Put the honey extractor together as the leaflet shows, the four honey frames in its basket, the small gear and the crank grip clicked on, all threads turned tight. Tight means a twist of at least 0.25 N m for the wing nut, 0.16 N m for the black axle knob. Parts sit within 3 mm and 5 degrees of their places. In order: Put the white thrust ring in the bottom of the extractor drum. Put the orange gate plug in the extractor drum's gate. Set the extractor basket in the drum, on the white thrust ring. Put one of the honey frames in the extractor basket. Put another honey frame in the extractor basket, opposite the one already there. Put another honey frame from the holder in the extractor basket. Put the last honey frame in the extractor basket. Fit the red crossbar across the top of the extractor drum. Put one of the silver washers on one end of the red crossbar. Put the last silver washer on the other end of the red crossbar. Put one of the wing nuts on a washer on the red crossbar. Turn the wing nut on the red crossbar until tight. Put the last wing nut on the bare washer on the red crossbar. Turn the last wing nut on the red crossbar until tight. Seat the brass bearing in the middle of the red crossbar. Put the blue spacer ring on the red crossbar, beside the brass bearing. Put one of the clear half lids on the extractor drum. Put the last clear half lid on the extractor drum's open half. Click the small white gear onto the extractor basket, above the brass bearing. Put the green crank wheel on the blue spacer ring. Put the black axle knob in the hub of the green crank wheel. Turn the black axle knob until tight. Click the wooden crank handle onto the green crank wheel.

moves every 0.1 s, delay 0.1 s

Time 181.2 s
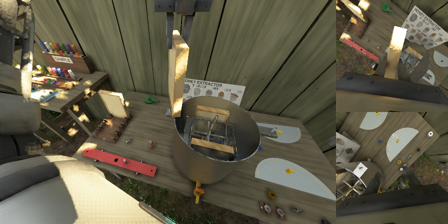C546 R618570282519597516564500423062e626526204 L509523335497596529600500508028e438489317 E526546

L554491482502510500500e547489495
L554493482502510500500e547492492
L554496483501509499500e547495489
L555499483501509499500e548498487
L554503484502508500500e548502486
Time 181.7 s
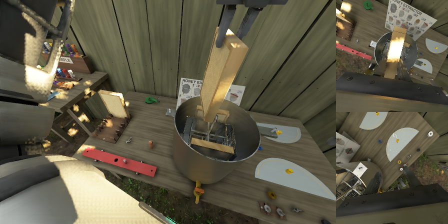C546 R618570282519597516564500423062e626526204 L538521325503595530600500490028e463484314 E526546

L554508484502508500500e548506484
L552515485502507499500e545510483
L548522487501506499500e541514484
L540532490501505500500e534518488
L531541492501504500500
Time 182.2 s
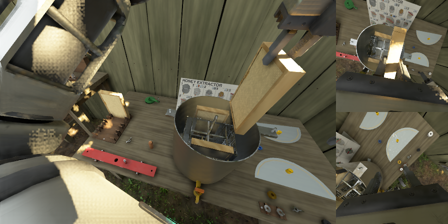C546 R618570282519597516564500423062e626526204 L566529317508595532597500477028e489488306 E526546

L518548495
L507549499
L501541500
L499528500
L499513499
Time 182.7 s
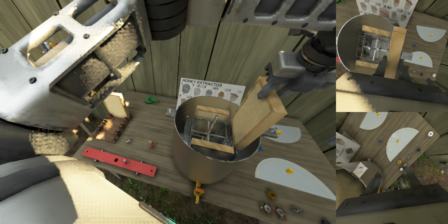C546 R618570282519597516564500423062e626526204 L574554316509594532597500474028e497500307 E526546

hold
hold
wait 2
L499497500
L498497499
hold
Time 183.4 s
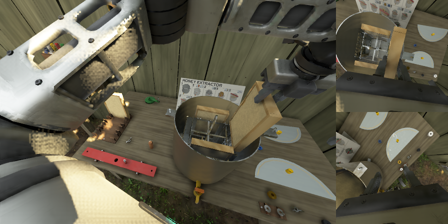C546 R618570282519597516564500423062e626526204 L573556316508594532597500474028e497501307 E526546

hold
L500497500501500499500
hold
L500499500501500500500
L499503501
L499506501
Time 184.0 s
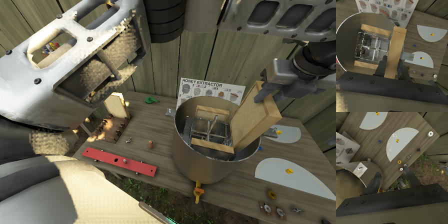C546 R618570282519597516564500423062e626526204 L573556316509594532597500474028e497501308 E526546

L499506501
L500505500
L500504500
L500505500
L499505500
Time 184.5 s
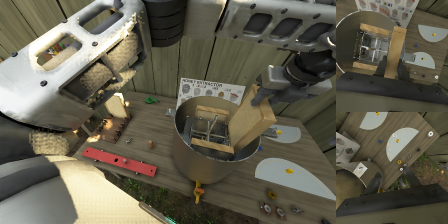C546 R618570282519597516564500423062e626526204 L573560316509594532597500474028e497503309 E526546

L499505497
L500503494502501500500
L501504495501501501500
L501507501499501501500
L501507504498500501500
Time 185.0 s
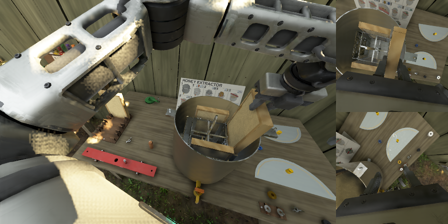C546 R618570282519597516564500423062e626526204 L573564315508594533596501473028e497504309 E526546

L501502504
L500498500500500500500
hold
hold
L501505502499500500500
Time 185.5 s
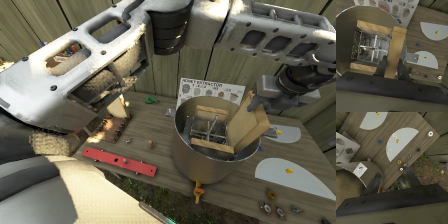C546 R618570282519597516564500423062e626526204 L573567316508595531596501473028e498506309 E526546

L501513504498500500500
L501520505497500501500
L501524506497500501500
L501529503
L500533501500499500500
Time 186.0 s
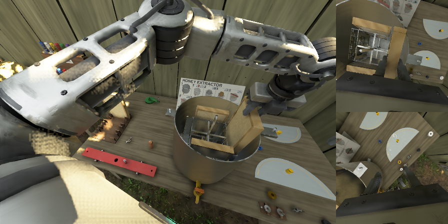C546 R618570282519597516564500423062e626526204 L574575319507596527596501473028e499512310 E526546

L500535500
L500535500
L499534500
L499532500500499500500
L500524500
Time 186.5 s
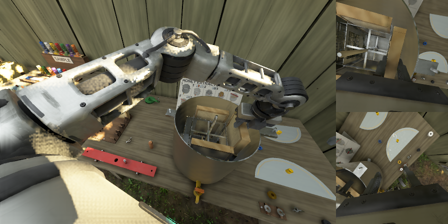C546 R618570282519597516564500423062e626526204 L574593319507596527597501474028e501523311 E526546

L500515500
L500508500
L499506499
L500502499
hold
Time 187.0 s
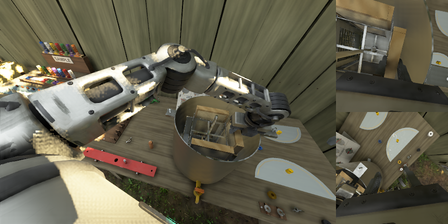C546 R618570282519597516564500423062e626526204 L574605319506596526597501475028e502528310 E526546

hold
L500501500500500500520
hold
hold
hold
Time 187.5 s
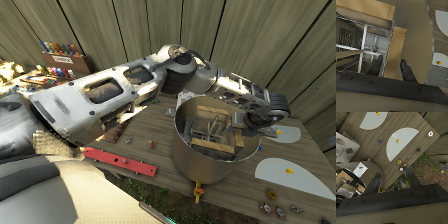C546 R618570282519597516564500423062e626526204 L574605320506596527597501475048e503529310 E526546

hold
hold
L500497500
L500488500
L499477500
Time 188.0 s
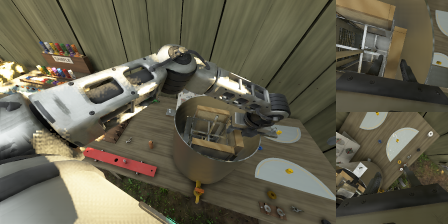C546 R618570282519597516564500423062e626526204 L574605319506596527597501475048e503528310 E526546

L497462501
L492451503500499500500e489466505
L476453511500496500500e476464513
L459463519500493500500
L447475525499491500500
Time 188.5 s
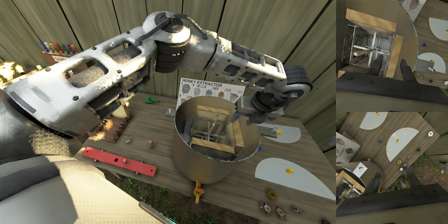C546 R618570282519597516564500423062e626526204 L569585322506596527597501477048e496515314 E526546

L442485528499490501500
L440494529500489501500
L439498529500489500500
L438502528500489500500
L439503528500488500500
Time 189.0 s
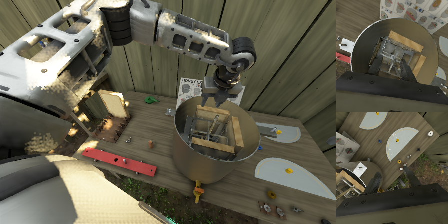C546 R618570282519597516564500423062e626526204 L539577336501596527600500495048e468506325 E526546

L440505527499488501500e449501504
L440506527499488501500e450501500
L439508527500487500500e452504497
L439509527500486500500e452507494
L440509527500486501500e455509492
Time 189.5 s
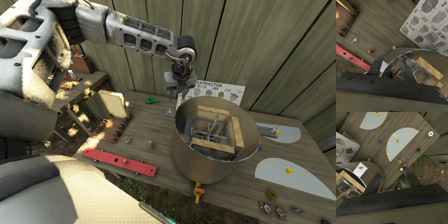C546 R618570282519597516564500423062e626526204 L506580350496596526598500518048e440507326 E526546

L440509527500485501500e459510490
L440511526500485500500e461511488
L440511526500484500500e464512487
L440511526500483500500e467517487
L440511526500483501500e472519488
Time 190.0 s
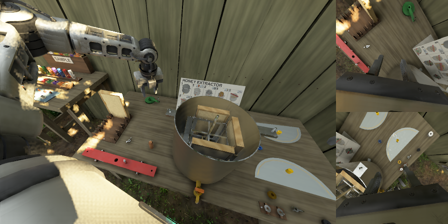C546 R618570282519597516564500423062e626526204 L474585365489596524590499544048e418513320 E526546

L440512526500482501500e478515489
L440511527500480500500e484511491
L440509528500479500500e490508494
L441508528500479500500e496506498
L442507529501478500500
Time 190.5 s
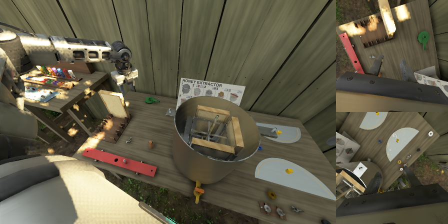C546 R618570282519597516564500423062e626526204 L441591379481597518569500573048e407521315 E526546

L443507529501477500500
L448507528500477500500
L454508526500479500500
L468512519501485500500
L483515511501492500500
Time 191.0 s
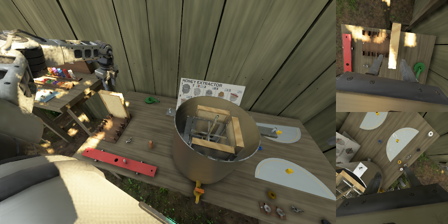C546 R618570282519597516564500423062e626526204 L412595394476597508533500594048e413525320 E526546

L494511505500496501500
L499504502
hold
hold
hold
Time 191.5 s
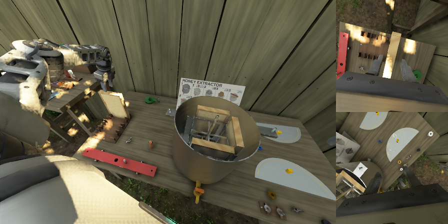C546 R618570282519597516564500423062e626526204 L407599396475597507525500597048e418529323 E526546

hold
hold
L501501501
hold
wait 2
L499508499
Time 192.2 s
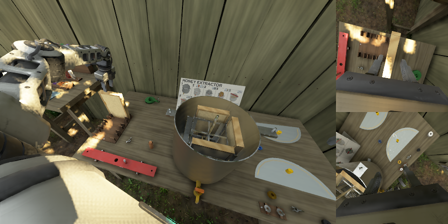C546 R618570282519597516564500423062e626526204 L407600397475597507525500597048e418530323 E526546

L498517499500501500500
L498522499
L499521500
L499519500
L500517500
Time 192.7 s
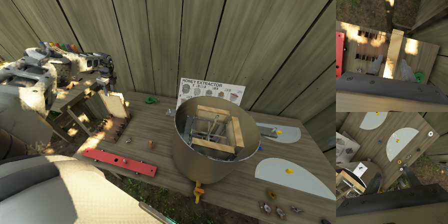C546 R618570282519597516564500423062e626526204 L406609396475597507526500596048e420534323 E526546

L500510500
L500503500
hold
L500500500500500500460
L500500500500500500460
L500500500500500500461
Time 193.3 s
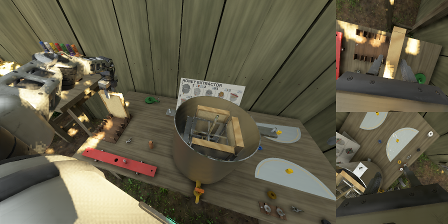C546 R618570282519597516564500423062e626526204 L406612396475597507526500597039e421537324 E526546

hold
hold
hold
L500490500
L500478500
L500462500
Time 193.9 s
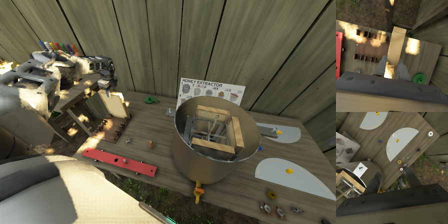C546 R618570282519597516564500423062e626526204 L407610396475597507526500596028e421536323 E526546

L503451499501501500500
L512451495501505500500
L523457491501511500500e481472489
L534462486500516500500
L540464483500518500500
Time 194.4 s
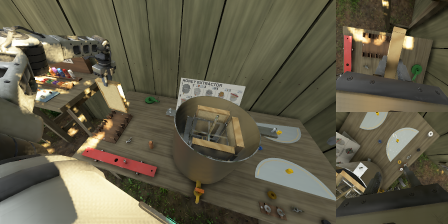C546 R618570282519597516564500423062e626526204 L413588394475596510537500593028e413523319 E526546

L543466481501519500500
L543466481501520500500
L542465480501520500500
L541465478501519500500
L539463477501518501500
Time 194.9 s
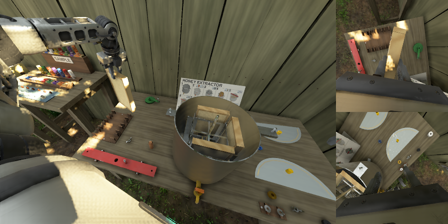C546 R618570282519597516564500423062e626526204 L435571383480596519567500574028e406516313 E526546

L538462477501517501500
L537460477501516500500e503485498
L536460476501516500500e504484498
L535460475501516501500e506484499
L535461474502515501500e509483500
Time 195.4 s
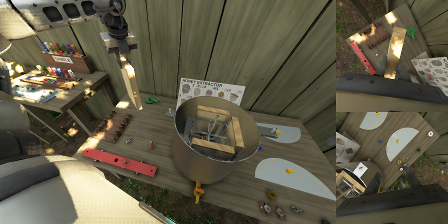C546 R618570282519597516564500423062e626526204 L454552371485596526587500550028e406510312 E526546

L536462474502514500500e511481500
L537464473502514500500e513481501
L538466473501514500500e516480502
L540469472501514500500e519479502
L543472472502514500500e522479502
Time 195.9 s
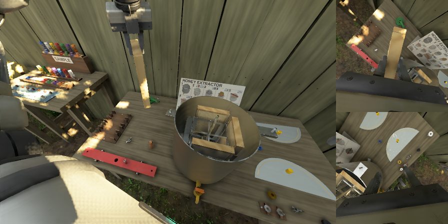C546 R618570282519597516564500423062e626526204 L474533356492595530597500525028e413500312 E526546

L544476472502514500500e525479502
L546480473501514500500e528480502
L547484473501515500500e531482502
L549490472501515500500e533485502
L549497472501514500500e534487503
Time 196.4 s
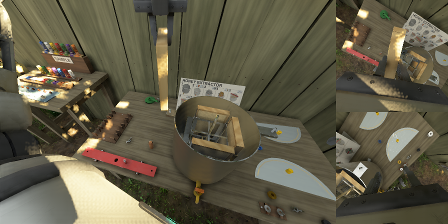C546 R618570282519597516564500423062e626526204 L499523342501594533600500498028e427489314 E526546

L547508474501513500500e533492504
L544519477501512500500e532497505
L535532481501510500500e526504507
L526542486500507500500e520510509
L514549493500504500500e513515511
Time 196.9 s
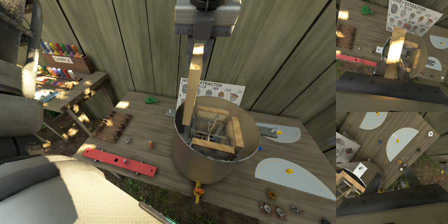C546 R618570282519597516564500423062e625526204 L521534329508594533597500476028e444487316 E526546

L505549498e508516511
L500539499e504513508
L499527499e503509505
L500512499
hold
